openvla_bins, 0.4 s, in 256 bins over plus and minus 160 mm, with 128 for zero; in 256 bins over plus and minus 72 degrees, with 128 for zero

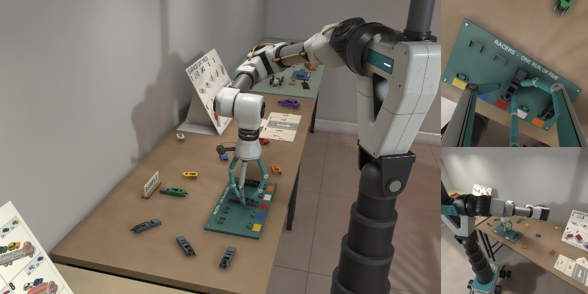R 72 156 1415, -4 91 42, 26 -39 88, 29, tips 0 -18 199, 19 11 199, -19 11 199. Base. Camera 746, 3 -91 -41

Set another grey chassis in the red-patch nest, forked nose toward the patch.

128 128 128 128 128 128 91 128 105 130 145 143 129 111 143 129 128 128 128
